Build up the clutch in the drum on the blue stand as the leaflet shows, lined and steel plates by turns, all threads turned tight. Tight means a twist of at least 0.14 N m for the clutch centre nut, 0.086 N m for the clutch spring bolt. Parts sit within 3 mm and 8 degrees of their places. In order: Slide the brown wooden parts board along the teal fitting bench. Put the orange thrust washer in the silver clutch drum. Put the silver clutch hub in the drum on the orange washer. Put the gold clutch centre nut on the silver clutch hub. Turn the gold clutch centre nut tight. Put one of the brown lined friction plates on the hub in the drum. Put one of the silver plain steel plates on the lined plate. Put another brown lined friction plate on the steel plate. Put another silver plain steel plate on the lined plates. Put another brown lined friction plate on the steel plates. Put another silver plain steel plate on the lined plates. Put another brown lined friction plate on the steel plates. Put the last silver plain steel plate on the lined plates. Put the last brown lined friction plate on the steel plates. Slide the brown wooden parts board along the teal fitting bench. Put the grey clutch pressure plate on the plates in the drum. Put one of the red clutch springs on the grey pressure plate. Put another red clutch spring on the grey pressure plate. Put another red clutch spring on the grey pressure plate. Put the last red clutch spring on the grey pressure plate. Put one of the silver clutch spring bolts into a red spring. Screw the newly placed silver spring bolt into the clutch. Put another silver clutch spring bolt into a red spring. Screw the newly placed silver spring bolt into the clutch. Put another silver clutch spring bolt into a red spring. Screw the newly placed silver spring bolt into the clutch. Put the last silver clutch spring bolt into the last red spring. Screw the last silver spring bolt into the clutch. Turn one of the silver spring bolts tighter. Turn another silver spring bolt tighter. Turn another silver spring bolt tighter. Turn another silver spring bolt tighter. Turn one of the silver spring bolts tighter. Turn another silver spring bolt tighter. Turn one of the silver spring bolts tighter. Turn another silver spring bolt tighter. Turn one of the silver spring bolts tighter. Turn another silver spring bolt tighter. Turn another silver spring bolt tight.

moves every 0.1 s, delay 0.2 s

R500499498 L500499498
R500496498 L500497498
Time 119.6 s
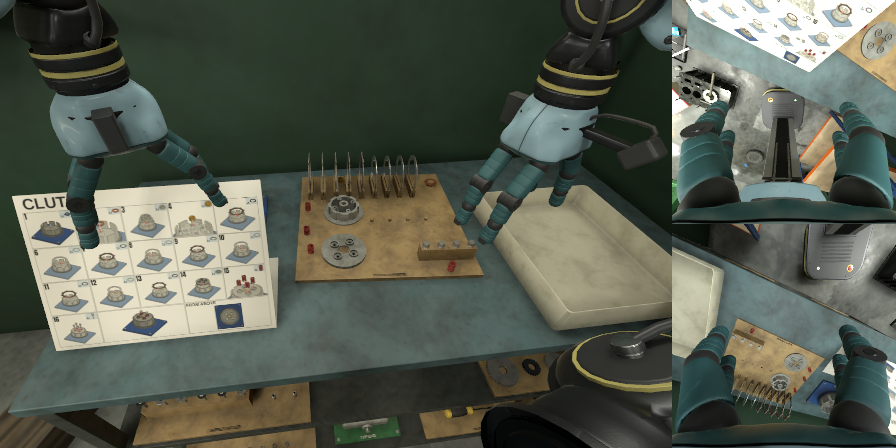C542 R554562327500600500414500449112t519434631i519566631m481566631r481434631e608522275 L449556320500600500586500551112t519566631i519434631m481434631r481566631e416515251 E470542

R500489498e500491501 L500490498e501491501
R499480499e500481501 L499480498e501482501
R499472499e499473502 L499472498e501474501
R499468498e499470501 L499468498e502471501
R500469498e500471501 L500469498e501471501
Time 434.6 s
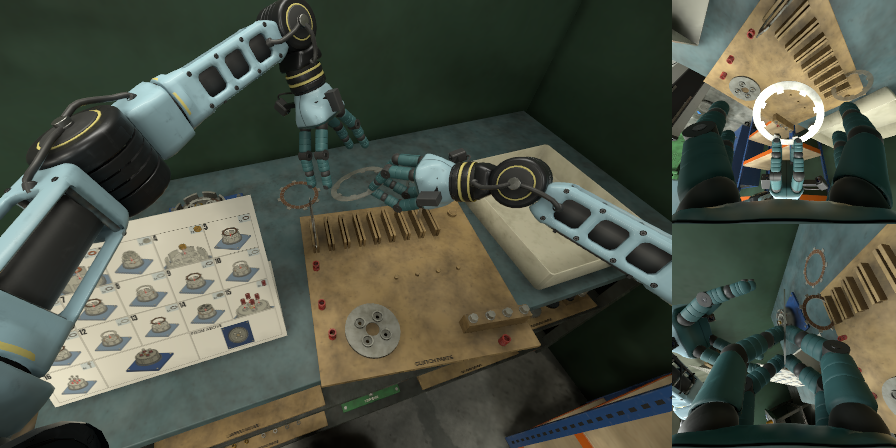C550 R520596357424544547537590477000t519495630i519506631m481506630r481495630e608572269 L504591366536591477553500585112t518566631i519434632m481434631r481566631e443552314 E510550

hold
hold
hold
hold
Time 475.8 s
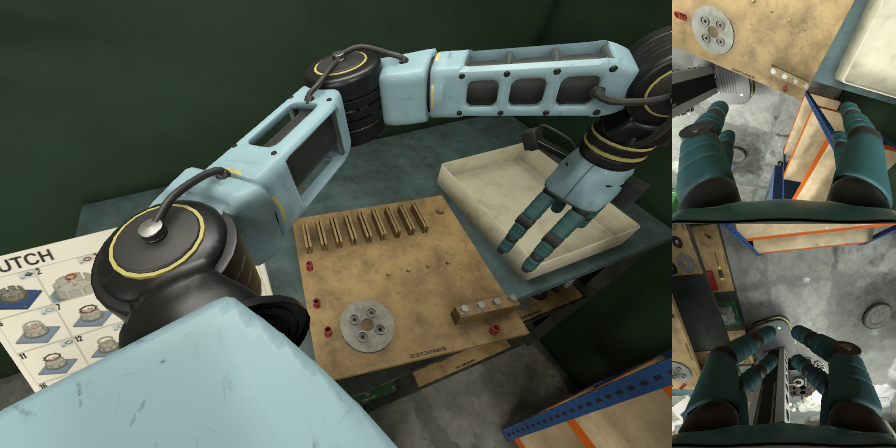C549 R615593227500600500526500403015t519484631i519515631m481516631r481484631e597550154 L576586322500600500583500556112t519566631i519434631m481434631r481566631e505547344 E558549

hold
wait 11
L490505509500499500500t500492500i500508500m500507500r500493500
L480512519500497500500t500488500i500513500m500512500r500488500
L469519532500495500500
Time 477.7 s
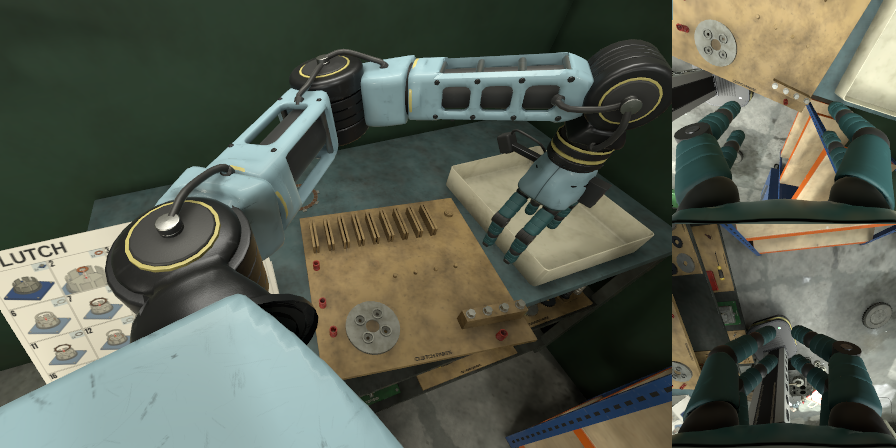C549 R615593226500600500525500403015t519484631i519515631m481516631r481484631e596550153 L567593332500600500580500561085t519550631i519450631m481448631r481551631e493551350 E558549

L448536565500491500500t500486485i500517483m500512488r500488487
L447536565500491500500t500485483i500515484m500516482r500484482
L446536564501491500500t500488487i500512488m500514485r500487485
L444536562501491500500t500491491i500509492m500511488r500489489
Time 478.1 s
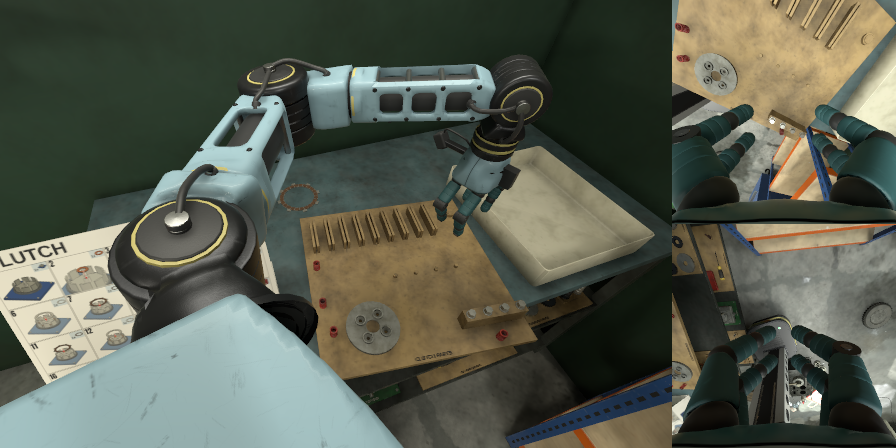C549 R615593226500600500525500403015t519484631i519515631m481516631r481484631e596550153 L552604352500600500574500568049t519533618i519468617m481463622r481536621e475555353 E558549

L443536559501491501500t500492496i500508496m500509493r500491494
L441536555501491501500t500491498i500508497m500508496r500491496
L439536551501490500500t500496499i500502499m500508498r500492498
L436536547501490500500t500496499i500504499m500503499r500496499
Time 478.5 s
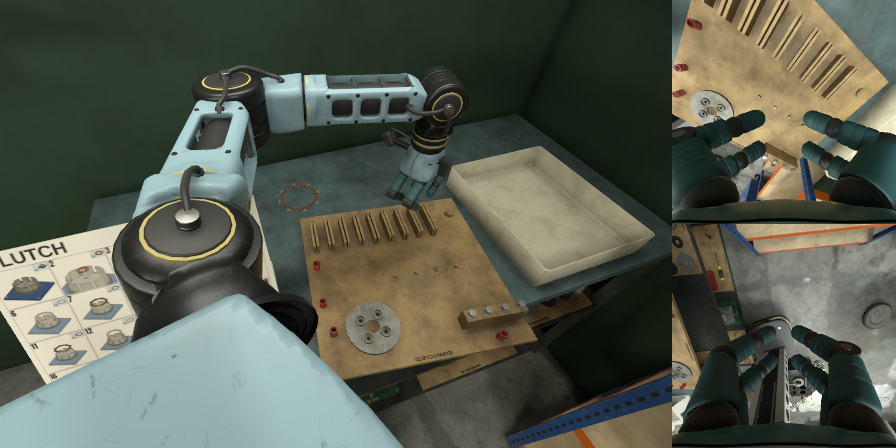C549 R615593226500600500525500403015t519484631i519515631m481516631r481484631e596550153 L535616371500600499567500574028t519522610i519478610m481476610r481524610e461556352 E558549

L434536544501490500500t500499499m500502499r500498499
L431536540501491500500t500497499i500506498m500503498r500496498
L429535537501491500500t500499500i500502499m500503499r500498499
L428535534501491500500t500497499i500504498m500505498r500495498
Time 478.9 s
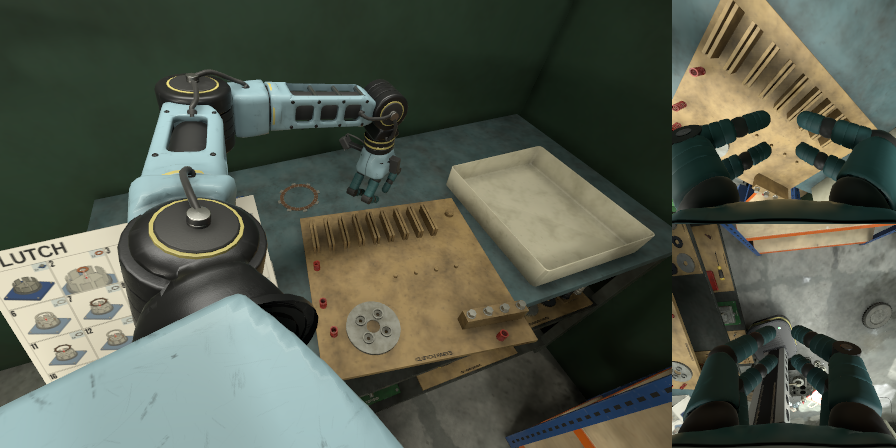C549 R615593226500600500525500403015t519484631i519515631m481516631r481484631e596550153 L515628385500600499559500581020t519518608i519482609m481480609r481519609e450556349 E558549

L427535532501491500500t500501501i500499501m500501501r500500501
L427535532501491500500t500501501r500501501
L428535531501491501500
L433532530501491501500m500499501
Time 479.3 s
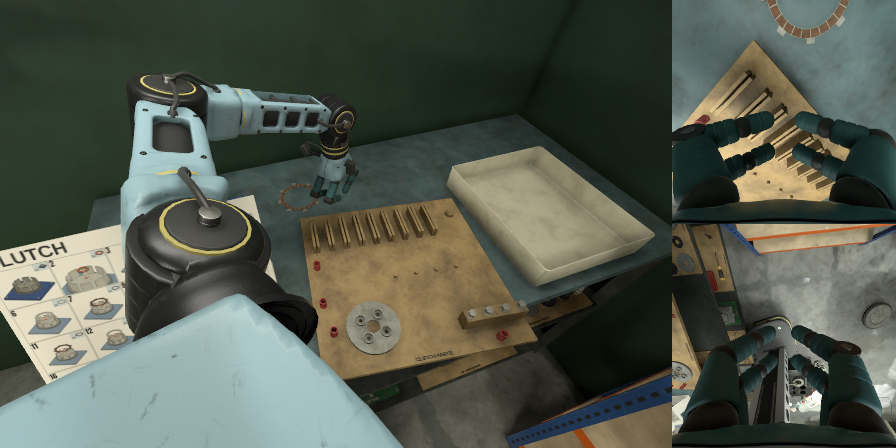C549 R615593226500600500525500403015t519484631i519515631m481516631r481484631e596550153 L493639396501600499551500586018t519518609i519483608m481483608r481517608e443555346 E558549

L441529527501492500500
L450524524501493500500
L460519521501495500500
L473512515
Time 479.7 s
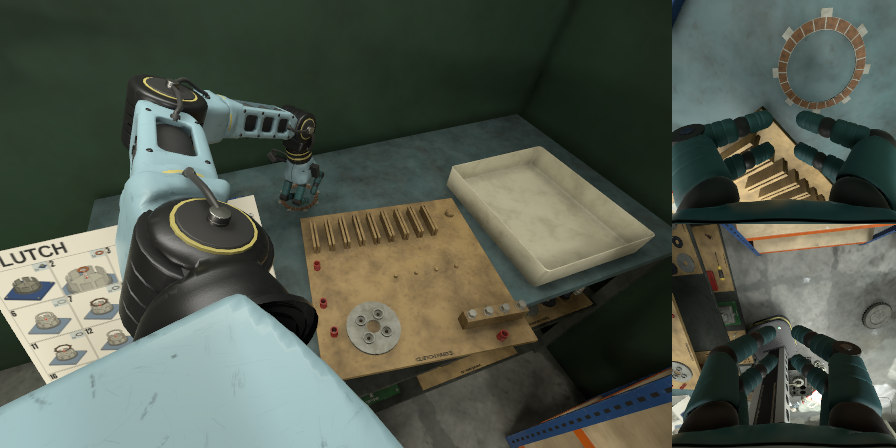C549 R615593226500600500525500403015t519484631i519515631m481516631r481484631e596550153 L474649405501600499543501590020t519518609i519482609m481482609r481518609e443557346 E558549

L486507508501498501500
hold
hold
L499499499
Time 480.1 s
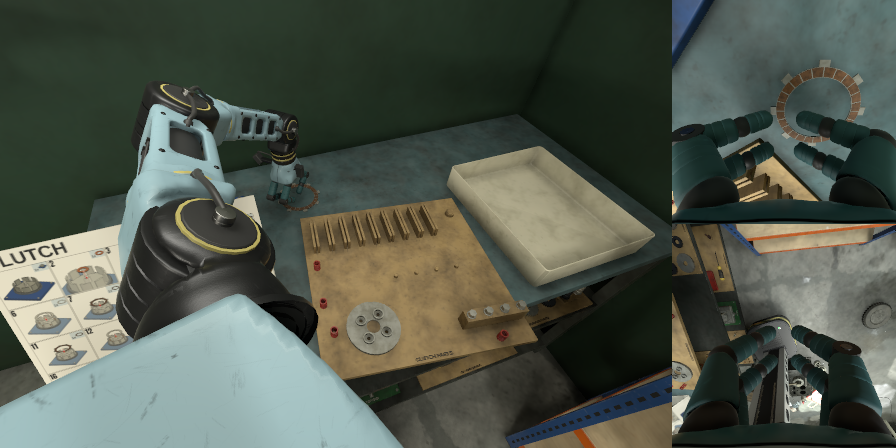C549 R615593226500600500525500403015t519484631i519515631m481516631r481484631e596550153 L468652409500600500540500592020t519518609i519482609m481482609r481518609e445559346 E558549

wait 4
L501499498
L501498497
hold
hold
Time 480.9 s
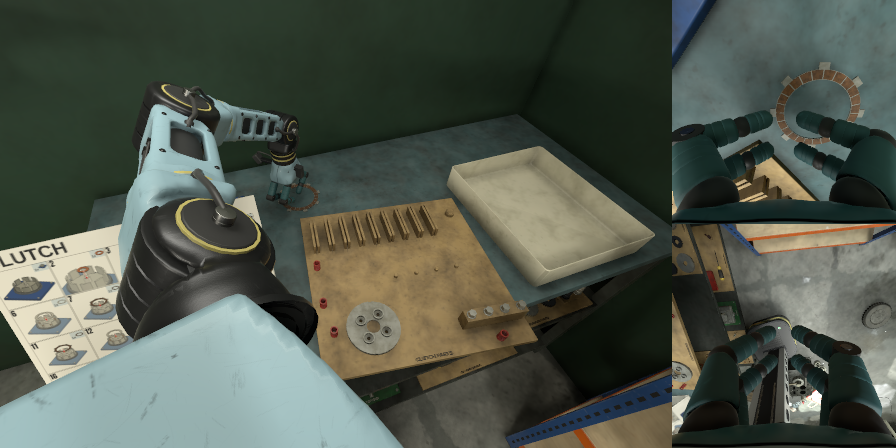C549 R615593226500600500525500403015t519484631i519515631m481516631r481484631e596550153 L468652409500600500540500592020t519518609i519482609m481482609r481518609e445559346 E558549

hold
L500499499
hold
L500500499
L500502499
L500504499
L500506499
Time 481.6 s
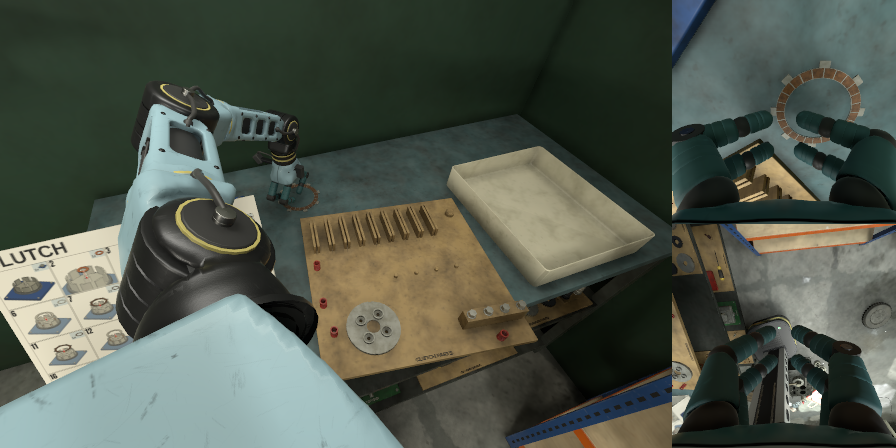C549 R615593226500600500525500403015t519484631i519515631m481516631r481484631e596550153 L468652409500600500540500592020t519518609i519482609m481482609r481518609e445559346 E558549

L499506499
L499507499
L499507498
L500507498
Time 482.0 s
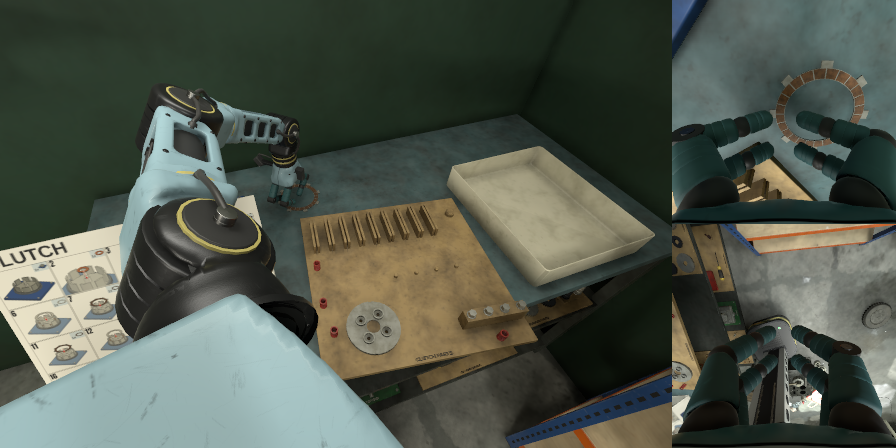C549 R615593226500600500525500403015t519484631i519515631m481516631r481484631e596550153 L468655409500600500540500592020t519518609i519482609m481482609r481518609e446560347 E558549

L500507498
L500507499
L499507499500500499500
L499507499
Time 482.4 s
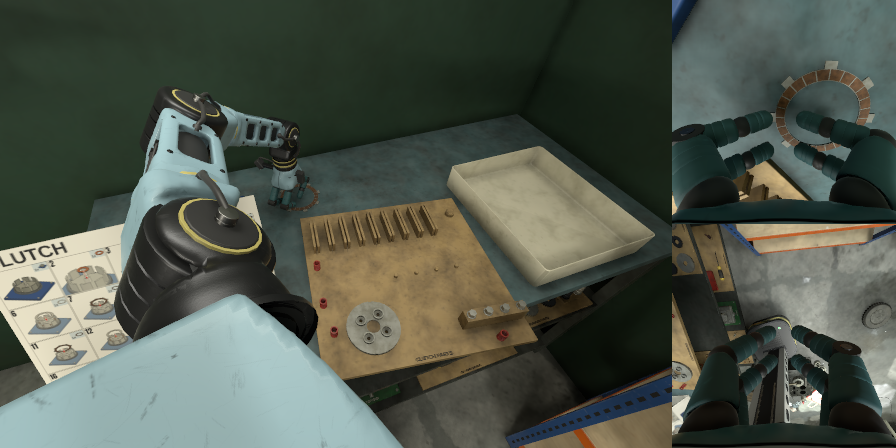C549 R615593226500600500525500403015t519484631i519515631m481516631r481484631e596550153 L468657409500600500540500592020t519518609i519482609m481482609r481518609e447561347 E558549

L499507499
L500506499
L500506499
L500506499
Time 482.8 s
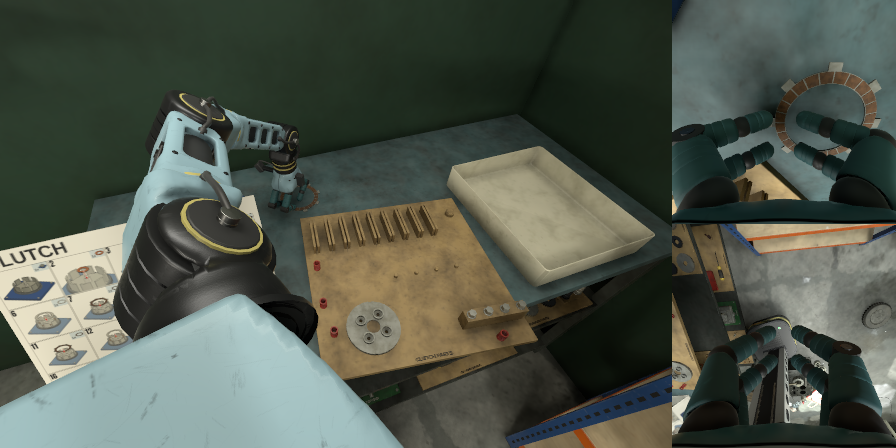C549 R615593226500600500525500403015t519484631i519515631m481516631r481484631e596550153 L468660409501600500540500592020t519518609i519482609m481482609r481518609e448563347 E558549

L500506499
L500506498
L500506498
L499506499
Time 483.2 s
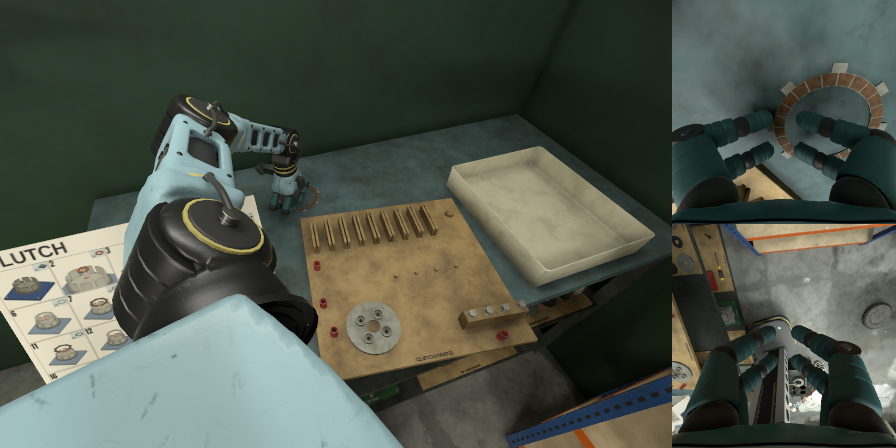C549 R615593226500600500525500403015t519484631i519515631m481516631r481484631e596550153 L468662409501600500540500592020t519518609i519482609m481482609r481518609e450564348 E558549

L499506499
L500505499
hold
L500499499
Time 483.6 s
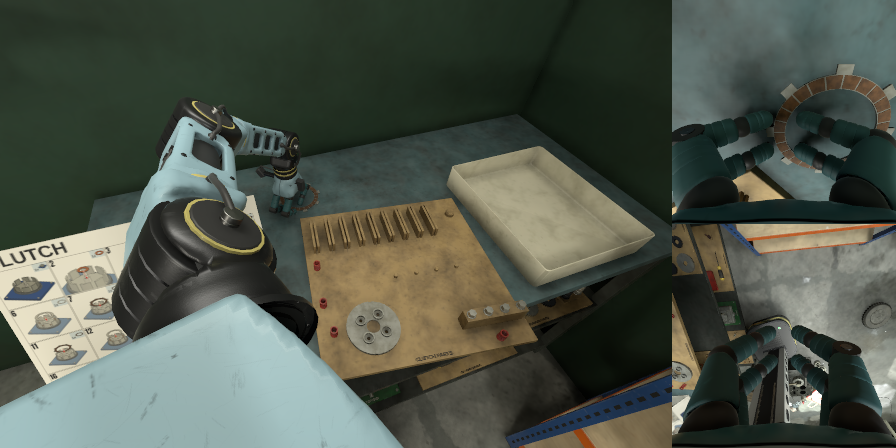C549 R615593226500600500525500403015t519484631i519515631m481516631r481484631e596550153 L468664409501600500540500592019t519518609i519483609m481482609r481518609e451565348 E558549

hold
hold
Lm500499500
Li500499500
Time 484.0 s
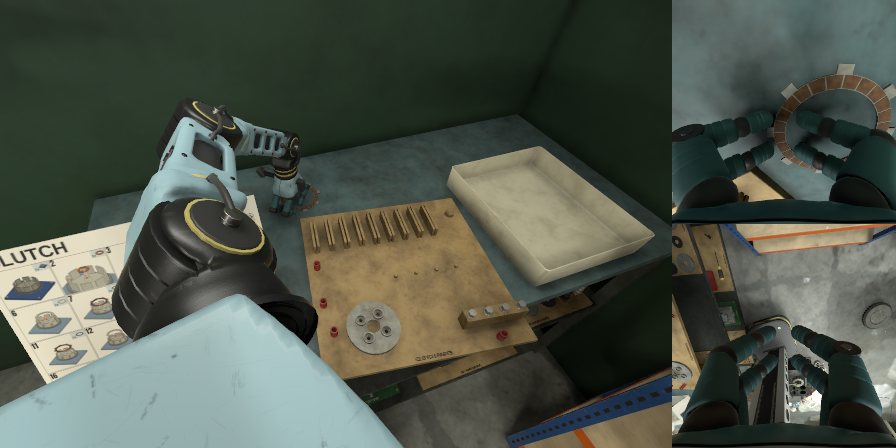C549 R615593226500600500525500403015t519484631i519515631m481516631r481484631e596550153 L468663409501600500540500592019t519518609i519482609m481482609r481518609e451565348 E558549

hold
Lt500495500i500505500m500505500r500495500
Li500505500
L500500499t500495500
Lt500495500i500505500m500505500r500495500
Lt500495500i500505500m500505500r500495500
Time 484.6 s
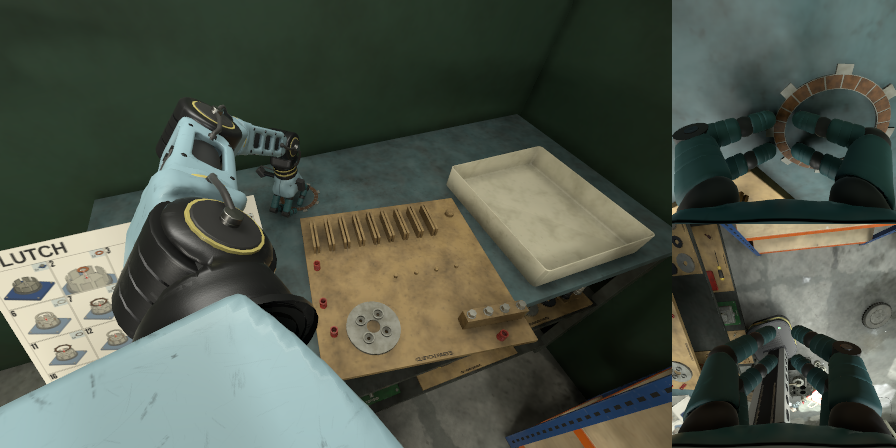C549 R615593226500600500525500403015t519484631i519515631m481516631r481484631e596550153 L468664409501600500540500592011t519513609i519486609m481486609r481514609e451565348 E558549

L500500498t500495500m500505500r500495500
Lt500500501i500500501m500505500r500495500
Lt500498498i500504498m500503498r500496497
Li500504497m500504497r500496496
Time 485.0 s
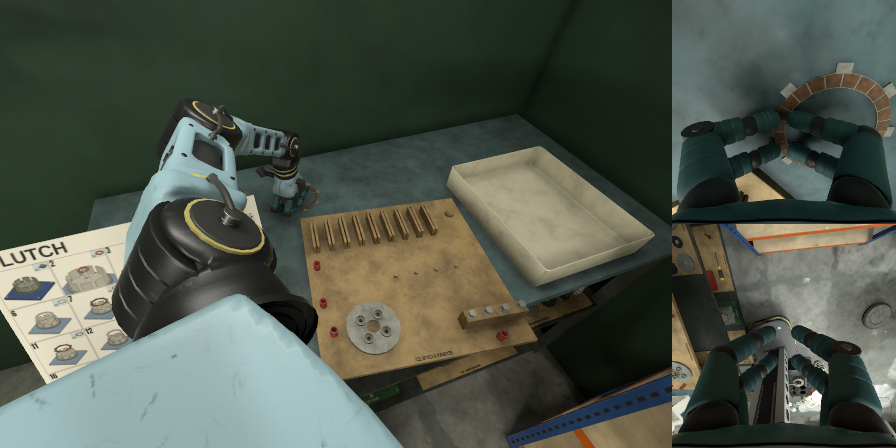C549 R615593226500600500525500403015t519484631i519515631m481516631r481484631e596550153 L468663409501600500540500592005t519510610i519489609m481489610r481511610e451565348 E558549

Lt500497497m500504496r500495495
L500501499i500504497
Lt500496497i500505497m500505496r500494495
Lr500493495
Lt500495497i500506496m500506496
Lt500495496m500507495r500492494
L500498499i500508495
L500496499t500494496m500508495r500491493
L500493499
L499489499t500493495i500509494m500509494r500490492
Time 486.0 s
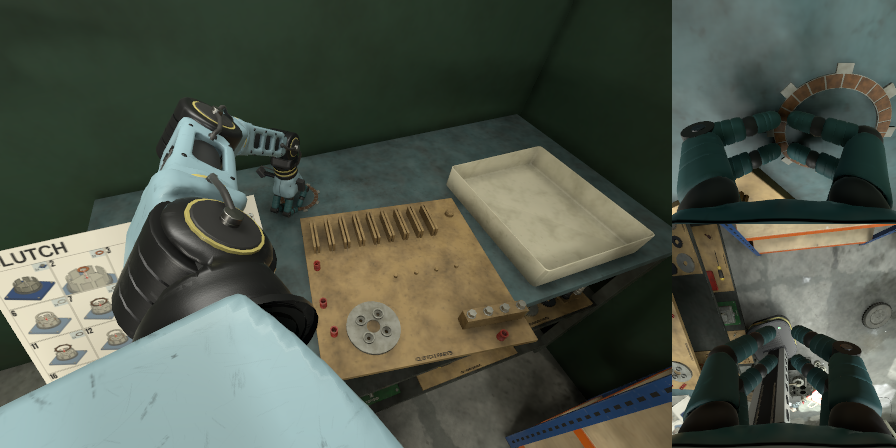C549 R615593226500600500525500403015t519484631i519515631m481516631r481484631e596550153 L468663409501600500540500592005t519510609i519489608m481489609r481511609e450565348 E558549

L499487499
L499486499i500510493m500510493r500489491
L500486498t500492494i500511492m500511492r500488490
L500486499
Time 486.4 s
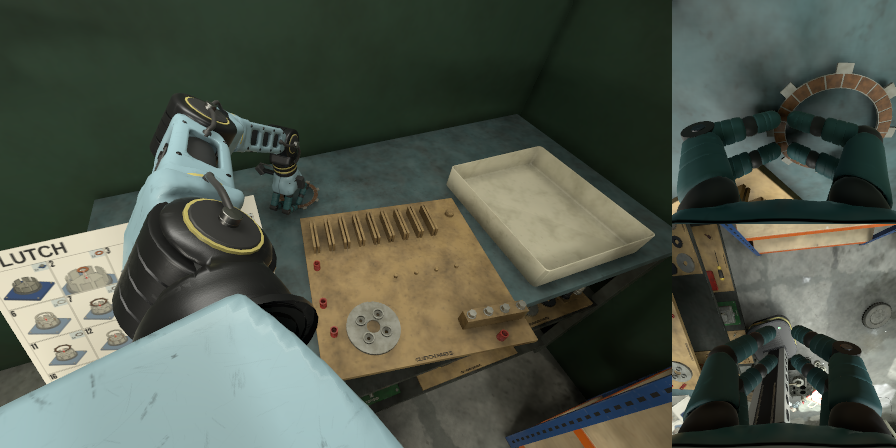C549 R615593226500600500525500403015t519484631i519515631m481516631r481484631e596550153 L468660409501600500540500592005t519510609i519489609m481489609r481511609e449563347 E558549

L499488499
hold
L500495499
hold
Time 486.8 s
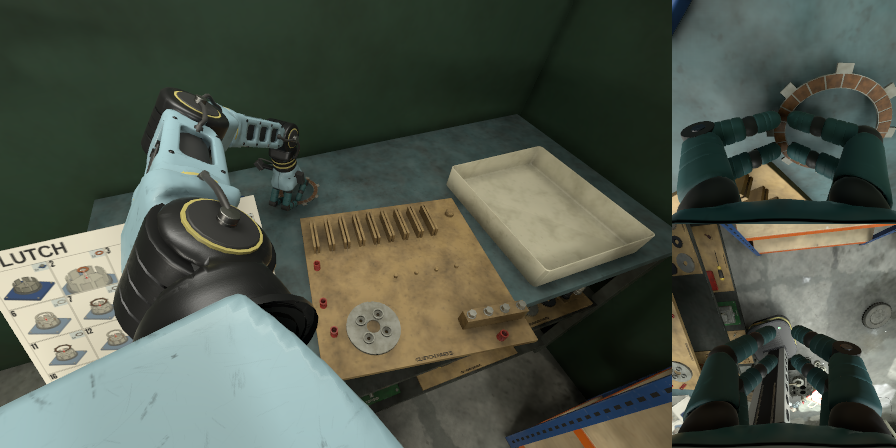C549 R615593226500600500525500403015t519484631i519515631m481516631r481484631e596550153 L468657409501600500540500592005t519510609i519489609m481489609r481511609e447561347 E558549

hold
hold
L494490497500504500500
L488480495500509500500
L481470493500513500500
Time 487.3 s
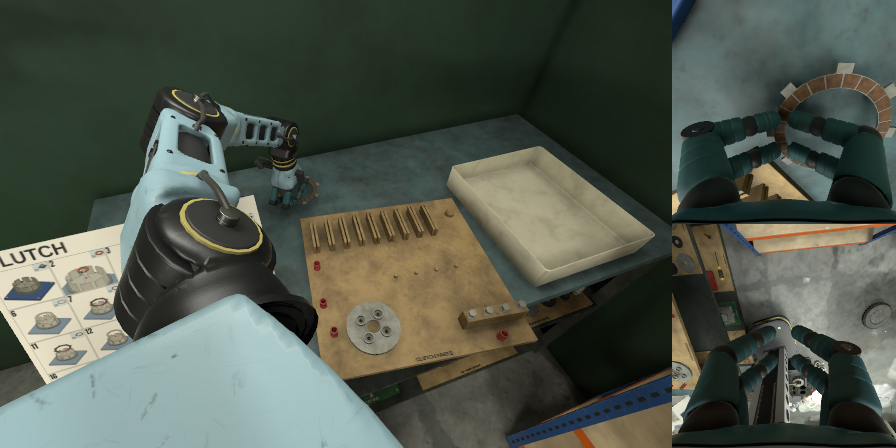C549 R615593226500600500525500403015t519484631i519515631m481516631r481484631e596550153 L468656409501600500540500592005t519510609i519489609m481489609r481511609e446560347 E558549

L477463492500517500500
L474461491500519500500
L472461491500521500500
L469463490500524500500
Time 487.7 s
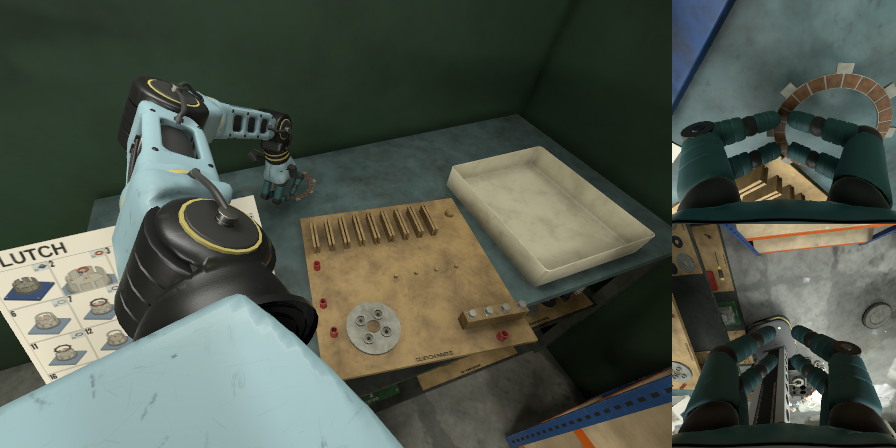C549 R615593226500600500525500403015t519484631i519515631m481516631r481484631e596550153 L463648407501600500552500585005t519510609i519489609m481489609r481511609e439554344 E558549

L465467489500526500500
L462472488500528500500
L459477487500530500500
L458483486500532500500e480488482
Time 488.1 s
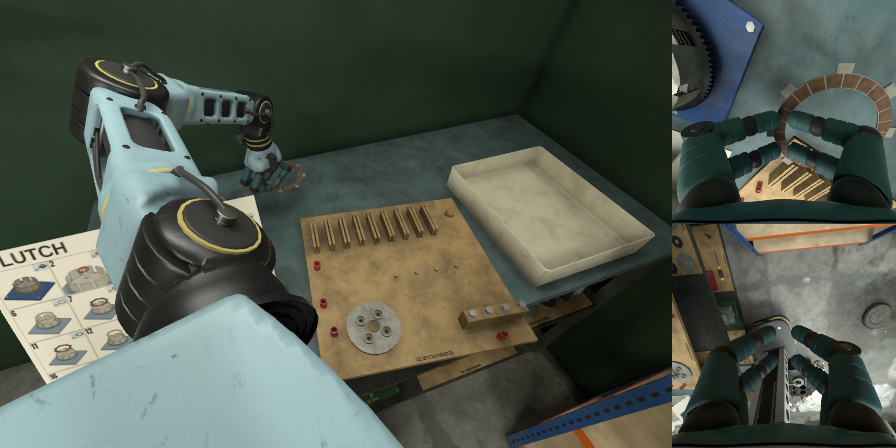C549 R615593226500600500525500403015t519484631i519515631m481516631r481484631e597550153 L453637404500600500572499569005t519510609i519489609m481489609r481511609e431546338 E558549

L456488486500533501500
L456493486500533501500
L456497486500533501500
L456499486500533500500
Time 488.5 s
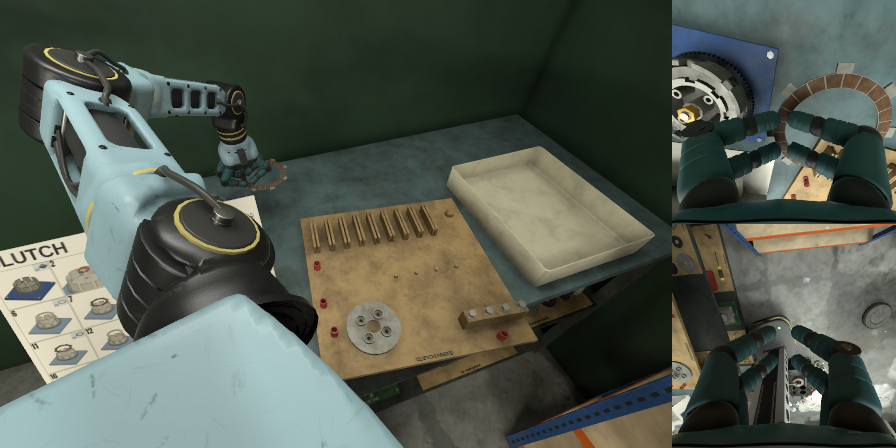C549 R615593226500600500525500403015t519484631i519515631m481516631r481484631e597550153 L440632401500600501591500541005t519510609i519489609m481489609r481511609e425543332 E558549

L456501486499533500500
L456503486499533501500
L456505486500533501500
L456507487500533501500
